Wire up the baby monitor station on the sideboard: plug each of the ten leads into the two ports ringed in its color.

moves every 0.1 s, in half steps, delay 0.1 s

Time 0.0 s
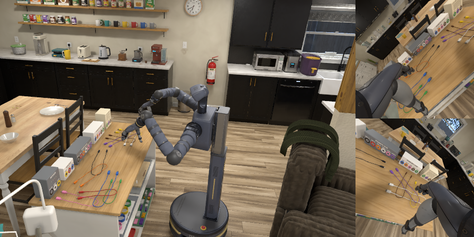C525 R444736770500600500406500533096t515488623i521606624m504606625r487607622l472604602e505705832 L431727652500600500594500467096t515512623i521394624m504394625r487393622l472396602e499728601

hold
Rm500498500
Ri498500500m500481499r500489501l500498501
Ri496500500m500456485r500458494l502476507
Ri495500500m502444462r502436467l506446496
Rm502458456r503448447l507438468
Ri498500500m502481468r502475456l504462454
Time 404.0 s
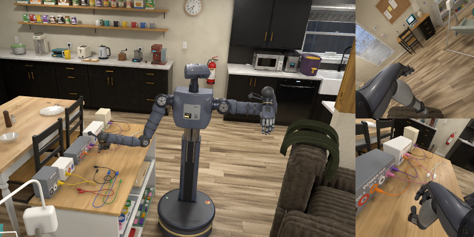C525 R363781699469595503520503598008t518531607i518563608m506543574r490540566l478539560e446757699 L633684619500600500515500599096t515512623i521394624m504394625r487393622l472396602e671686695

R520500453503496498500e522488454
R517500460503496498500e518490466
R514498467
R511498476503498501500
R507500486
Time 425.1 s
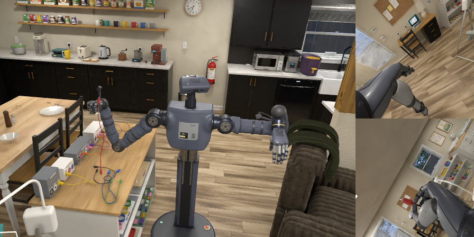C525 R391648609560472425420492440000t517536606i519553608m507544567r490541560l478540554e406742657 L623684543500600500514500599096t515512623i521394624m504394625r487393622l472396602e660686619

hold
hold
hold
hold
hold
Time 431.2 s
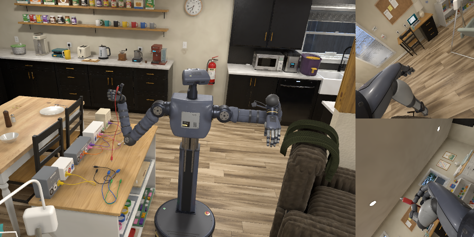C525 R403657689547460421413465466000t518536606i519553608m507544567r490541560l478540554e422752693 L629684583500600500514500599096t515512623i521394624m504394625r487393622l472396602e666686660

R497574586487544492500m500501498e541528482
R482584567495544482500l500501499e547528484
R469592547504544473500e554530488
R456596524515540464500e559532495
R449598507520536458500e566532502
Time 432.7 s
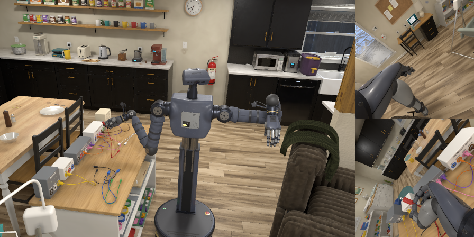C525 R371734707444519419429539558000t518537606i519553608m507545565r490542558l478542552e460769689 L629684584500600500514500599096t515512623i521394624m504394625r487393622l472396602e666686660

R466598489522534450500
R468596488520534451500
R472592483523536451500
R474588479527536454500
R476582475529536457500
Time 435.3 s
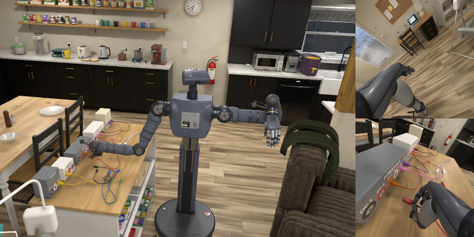C525 R349794697469595508523500597000t517537607i519553609m507544567r490541560l479540554e438760674 L629685583500600500514500599096t515512623i521394624m504394625r487393622l472396602e666686660

R468500507498488494500
R469500504
R473498503499498498500
R481500503
R485500503
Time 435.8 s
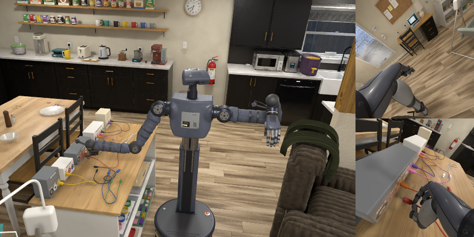C525 R341794698473596504516500599000t517537607i519553609m507544567r490541560l479540554e431756675 L629684584500600500514500599096t515512623i521394624m504394625r487393622l472396602e666686660

hold
R496498501
hold
hold
hold
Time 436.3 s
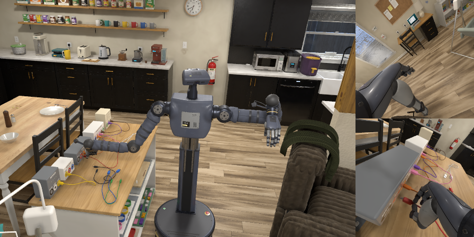C525 R339794698473596504516500599000t517537607i519553609m507544567r490541560l479540554e429755676 L629684583500600500514500599096t515512623i521394624m504394625r487393622l472396602e666686660

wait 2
R494502502501498497500
R489502502
R488500501
R491500501
R492500503
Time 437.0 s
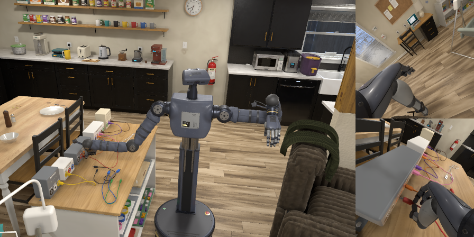C525 R337794698474596504515500599000t517537607i519553609m507544567r490541560l479540554e427754676 L629684583500600500514500599096t515512623i521394624m504394625r487393622l472396602e666686660

R494500502
R493498500
R493498500
R494500502
hold
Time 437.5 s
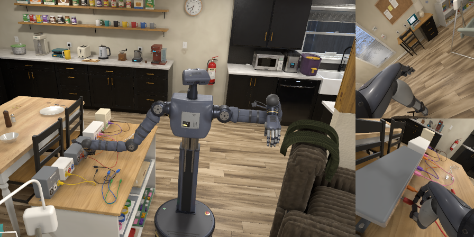C525 R336794698474597504515500599000t517537606i519553609m507544567r490541560l479540554e425753676 L629685583500600500514500599096t515512623i521394624m504394625r487393622l472396602e666686660

hold
R490500499t501505498i501495497
R486500500t502507496i502493495m500500499r500500499l500500499
R483498499t502510495i502490494m500500498r500501498l500501498
R481498500i502490493m500500497
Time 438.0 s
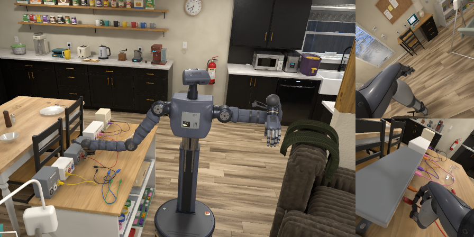C525 R335794698475597504515500599000t517537606i520554609m507544567r490541560l479540554e424752676 L629685583500600500514500599096t515512623i521394624m504394625r487393622l472396602e666686660

R476496499r500501498l500501498
R474496500m500501498r500501498
R477500501500498500500m500501498
R472500502
R472500502
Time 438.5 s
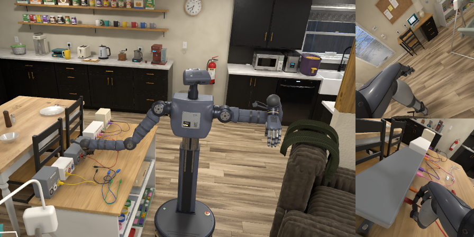C525 R334794698475597504515500599000t517538606i519554609m507545563r490543557l478541552e422750676 L630685583500600500514500599096t515512623i521394624m504394625r487393622l472396602e666686660

R475500502
R485502503
R498502504
R504502502
R506504501
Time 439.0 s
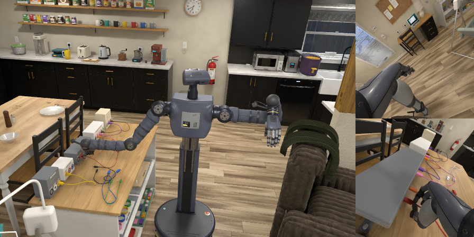C525 R334794699474596504515500599000t517538606i519554609m507545563r490543557l478541552e423751676 L629685583500600500514500599096t515512623i521394624m504394625r487393622l472396602e666686660

R507502500
Rt501507496i502492495r500500499l500500499
Rt500506496i501493496
Rt500505497i501495497
hold
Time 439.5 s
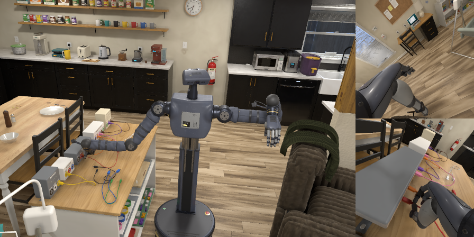C525 R335794699474597504515500599000t518537606i519553608m507545563r490543556l478541551e424752676 L629685583500600500514500599096t515512623i521394624m504394625r487393622l472396602e666686660

Rl501500501
R500500500
R504500499
Rm500500501r500500501
R504500499
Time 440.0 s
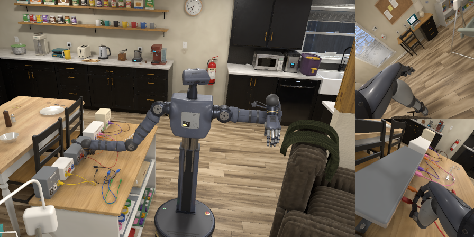C525 R335794699474597504515500599000t517538606i519553608m507545563r490543556l478541551e425752676 L629684584500600500514500599096t515512623i521394624m504394625r487393622l472396602e666686660

hold
hold
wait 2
Rt500502499i500497499
R502502499t501500500i500499500
Rt500498500i500502500
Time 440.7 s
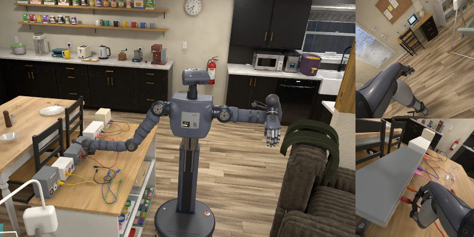C525 R335794699474597504515500599000t517538606i519553609m507545564r490543557l478541552e425753676 L629684583500600500514500599096t515512623i521394624m504394625r487393622l472396602e666686660

R502500499t500497500i500503500
R500494500t500495500i500505500
R503490501t500493501i499509500m500499504r500498503l500499503
R509480499t500496500m500499507r500497504
R519472497t500498500i499505499m499499507r500498507
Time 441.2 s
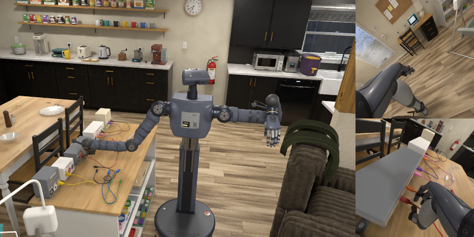C525 R336793698475597504514500599006t518532606i519560608m507544566r490541558l478541553e425753676 L629684583500600500514500599096t515512623i521394624m504394625r487393622l472396602e666686660

R532464498500502500500m499500506l501498503
R544462505500506500500l501498503
R550464522501512502500m500500503r500500502l501499503
R551472541501520502500r500500502l500500502
R549482563501528502500
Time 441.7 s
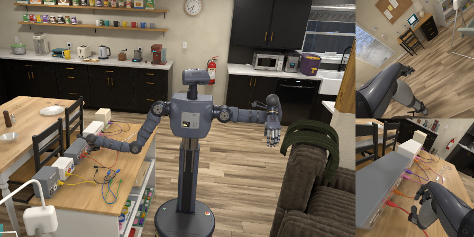C525 R346784701474596506521500598008t518531606i518563608m506544574r490540565l479539558e432757675 L629685583500600500514500599096t515512623i521394624m504394625r487393622l472396602e666686660

R545490583501536502500l500500502e507502496
R545498593501542502500e497494481
R542500597502544503500e488490489
R542500599504544502500e479486494
R542500599504544502500e476486507
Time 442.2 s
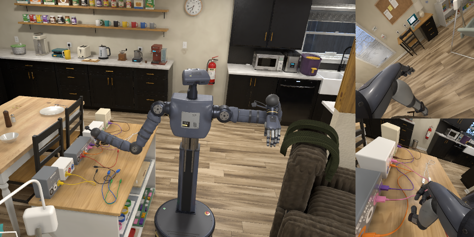C525 R358782724475595516553500585008t518531606i518563608m506544574r490540566l479539560e433757674 L629685583500600500514500599096t515512623i521394624m504394625r487393622l472396602e666686660

R542500599504542502500
R540500596504542502500
R537500588504538502500
R532500577503534501500e467480519
R529498565503530501500e468478517
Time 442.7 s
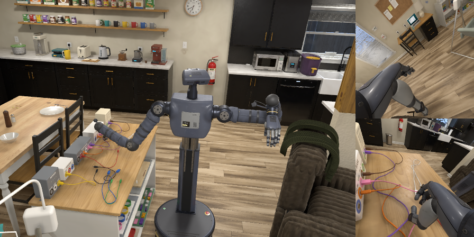C525 R369782750481594527580499560008t518531606i518563608m506544574r490540566l479539560e426754680 L629684584500600500514500599096t515512623i521394624m504394625r487393622l472396602e666686660

R524500554501526502500
R521500551503522501500
R520498549503520501500
R519500547503520501500
R519500547501520502500
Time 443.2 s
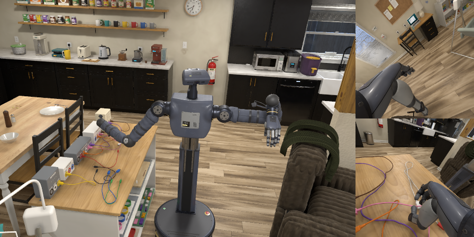C525 R375782765486594532591500541008t518531606i518563608m506544574r490540566l479539560e420750687 L629684584500600500514500599096t515512623i521394624m504394625r487393622l472396602e666686660

R518500546501520502500
R518498546503520501500
R518498541503518501500
R516500535502516499500
R509500525500510500500
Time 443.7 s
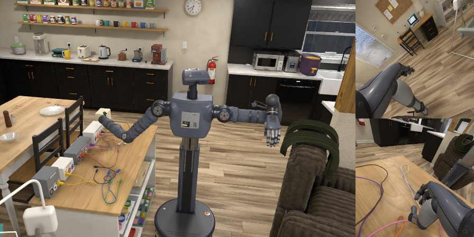C525 R380782776491593535597500524008t518531606i518563608m506544574r490540566l479539560e417747696 L629684584500600500514500599096t515512623i521394624m504394625r487393622l472396602e666686660

R505500516500506500500
hold
hold
hold
B502500500
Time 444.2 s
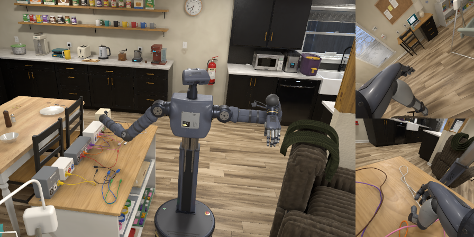C525 R381782779493593536598500520008t518531606i518563608m506544574r490540566l479539560e415746700 L629684583500600500514500599096t515512623i521394624m504394625r487393622l472396602e666686660

B507500500
B515500500
R501498497 B524500500
B532500500
B540500500
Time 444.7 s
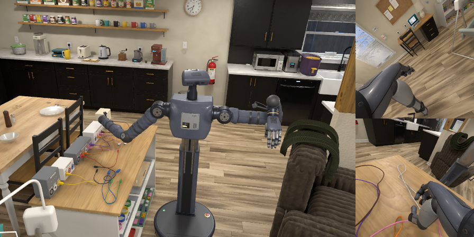C525 R380782773493593535598500520008t518531606i518563608m506544574r490540566l479539560e415746694 L628684577500600500514500599096t515512623i521394624m504394625r487393622l472396602e665686654

B546500500
B552500500
B558500500
B563500500
B567500500
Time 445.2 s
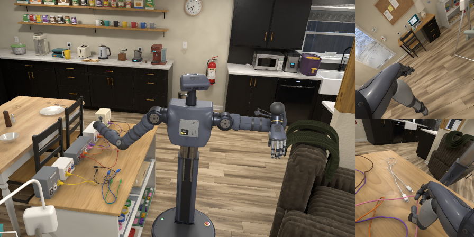C525 R377782746493593535598500520008t518531606i518563608m506544574r490540566l479539560e411746669 L624684550500600500514500599096t515512623i521394624m504394625r487393622l472396602e661686629

B569500500
B571500500
B572500500
B573500500
B572500500
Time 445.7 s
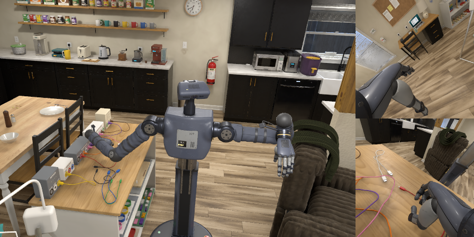C525 R371782708493593536598500520008t518531606i518563608m506544574r490540566l479539560e406746632 L619684512500600500514500599096t515512623i521394624m504394625r487393622l472396602e656686593

B570500500
B567500500
B563500500
B559500500
B553500500
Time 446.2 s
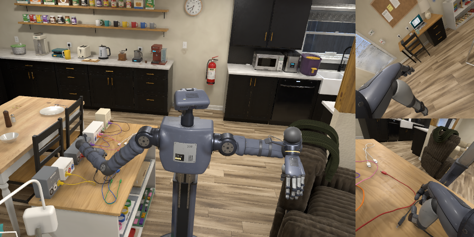C525 R366782672493593536598500520008t518531606i518563608m506544574r490540566l479539560e401746596 L614685476500600500514500599096t515512623i521394624m504394625r487393622l472396602e651686556

B547500500
B540500500
B533500500
B525500500
B517500500
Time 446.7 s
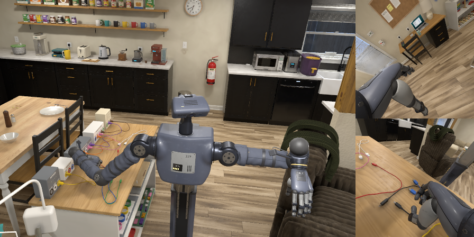C525 R363782650493593536598500520008t518531606i518563608m506544574r490540566l479539560e398746572 L611685454500600500514500599096t515512623i521394624m504394625r487393622l472396602e648686533

B509500500
hold
hold
hold
hold
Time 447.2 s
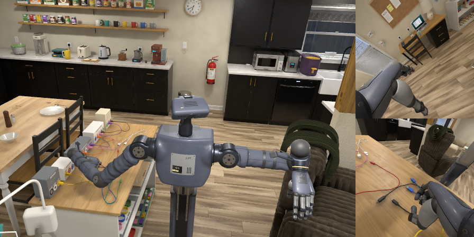C525 R363782647493593536598500520008t518531606i518563608m506544574r490540566l479539560e397746568 L610684452500600500514500599096t515512623i521394624m504394625r487393622l472396602e647686528

hold
R500512507
R499528520
R499542532
R499548534
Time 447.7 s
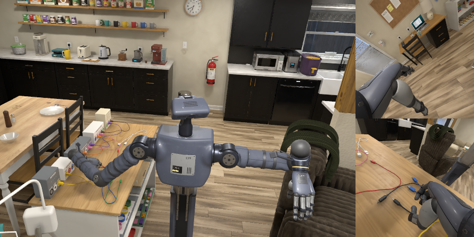C525 R363786650493593536598500520008t518531606i518563608m506544574r490540566l479539560e397745569 L610685451500600500514500599096t515512623i521394624m504394625r487393622l472396602e647686528

R498544530498502501500e506494542
R500532522e510498541
R502518513
hold
R498500501500500500500
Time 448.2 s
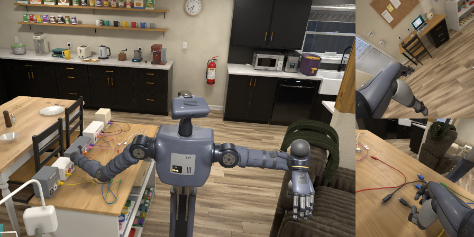C525 R363794656493593535598500519008t518531606i518563608m506544574r490540566l479539560e399744579 L610684451500600500514500599096t515512623i521394624m504394625r487393622l472396602e647686528

Re506504508
R500500500
hold
hold
hold
R499510503
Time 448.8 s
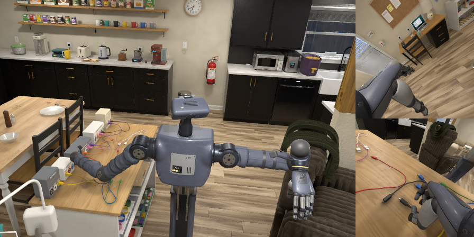C525 R363794656493593535598500519008t518531606i518563608m506544574r490540566l479539560e399745580 L610684451500600500514500599096t515512623i521394624m504394625r487393622l472396602e647686528

R499520506e505498516
R498528508e508496526
R499534513e509494532
R499530510e507494529
R500522507e504494521
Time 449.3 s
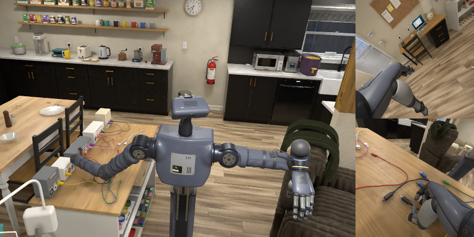C525 R362800658494593535598500519008t518531606i518563608m506544574r490540566l479539560e401744585 L610684451500600500514500599096t515512623i521394624m504394625r487393622l472396602e647686528

R499514506e501494516
R499510506e502496513
hold
hold
R500502500
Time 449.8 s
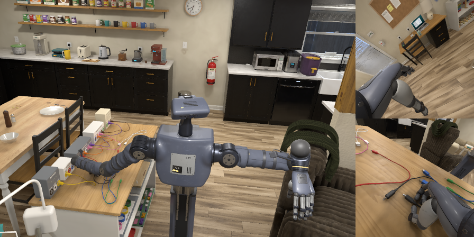C525 R362804659493593535598500519007t518531606i518563608m506544574r490540566l479539560e401743589 L610685451500600500514500599096t515512623i521394624m504394625r487393622l472396602e647686528

Rt500504500i500496500
Ri500495500
hold
Rt500502500i501495500
Ri501495500
Rt500501500
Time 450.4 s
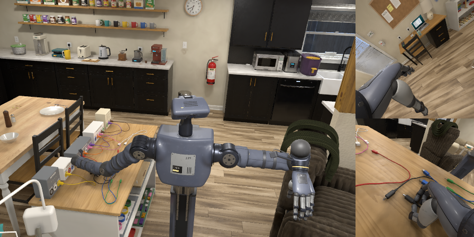C525 R362804659493593535598500519001t518535606i518558608m506544574r490540566l479539560e401743589 L610685451500600500514500599096t515512623i521394624m504394625r487393622l472396602e647686528

Rt500498500i499500500
Rt500502499i500497498m500500499r500500499l500500499
Rt500503499i500496498m500500497r500500497l500500497
R500498500l501500497
R500494500m500500497r500500497
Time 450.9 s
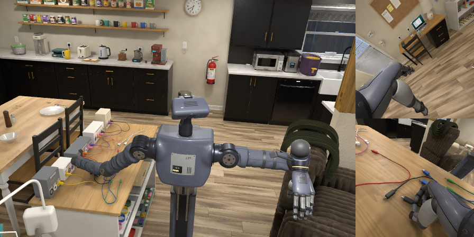C525 R362804659493593535598500519000t518536605i519554607m506543573r490540565l479539559e401743589 L610685451500600500514500599096t515512623i521394624m504394625r487393622l472396602e647686528

R500490500m500500497r500500497l501501497
R500488500i500499500m500500497
R500482500m500500497r500501498
R500476500l499501499
R500472500i500498499
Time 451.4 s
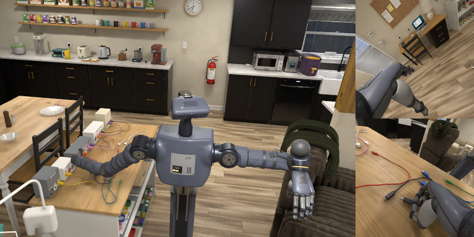C525 R362801659493593535598500519000t518536606i519554607m506544568r491540561l479540555e402744588 L610684451500600500514500599096t515512623i521394624m504394625r487393622l472396602e647686528

R500474500
R500476500m500500501l500500501
R500480500
R500488500
hold
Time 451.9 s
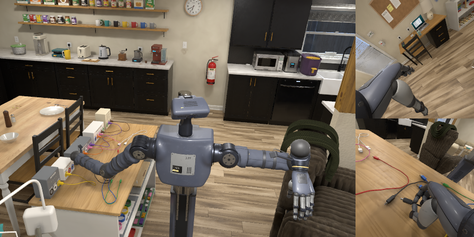C525 R362794659493593535598500519000t518536606i519554607m506544568r491541560l478540555e402744587 L610684451500600500514500599096t515512623i521394624m504394625r487393622l472396602e647686528

hold
hold
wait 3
R498494497
R496488491500498500500
R492482481500494500500
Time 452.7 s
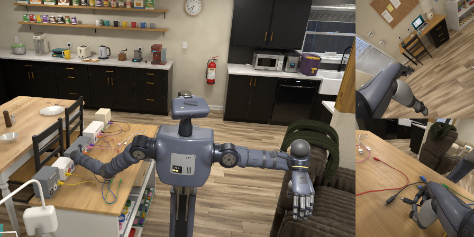C525 R362793659493593535598500519000t518536606i519554607m506544568r491541560l478540555e402745587 L610684451500600500514500599096t515512623i521394624m504394625r487393622l472396602e647686528

R491478472502490499500
R487478458502482499500
R482482447500474500500
R479490435500464500500
R475496426501458502500
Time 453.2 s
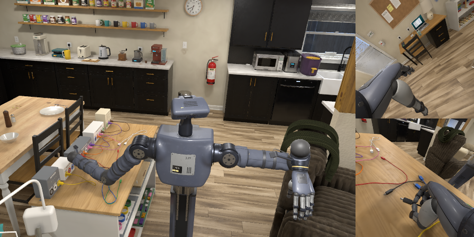C525 R358788648488593534594500535000t518536606i519554607m506544568r491541560l478540555e405750579 L610684451500600500514500599096t515512623i521394624m504394625r487393622l472396602e647686528

R471498421501454502500
R470500419501454502500
R472500418501454502500
R472500418501454502500
R471500416500454500500
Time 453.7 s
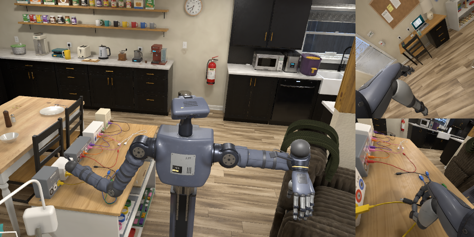C525 R350788627474593527571500570000t517536606i519554607m506544568r491541560l478540555e416760565 L610684451500600500514500599096t515512623i521394624m504394625r487393622l472396602e647686528

R471502416500454500500
R469502417501454502500e540518481
R470504419501454502500e540516488
R470506426501456502500
R469512434499462503500
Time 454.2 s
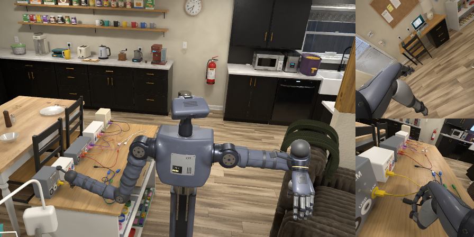C525 R342788604464592515536499593000t517536606i519554607m506544568r491541560l478540555e427765558 L610684451500600500514500599096t515512623i521394624m504394625r487393622l472396602e647686528

R467518450498472501500
R467522464498484501500
R468520480498492501500
R471518493500496500500
R478512500
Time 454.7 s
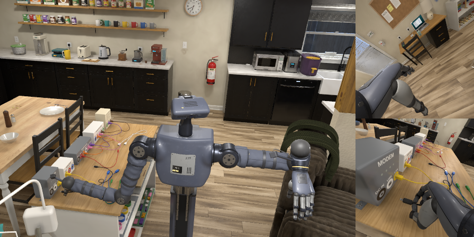C525 R334793593461592507518500598000t517536606i519554607m506544568r491541560l478540555e428765556 L610684451500600500514500599096t515512623i521394624m504394625r487393622l472396602e647686528

R487506502
R494502502
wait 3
R500500500
hold
hold
R488502501500504500500
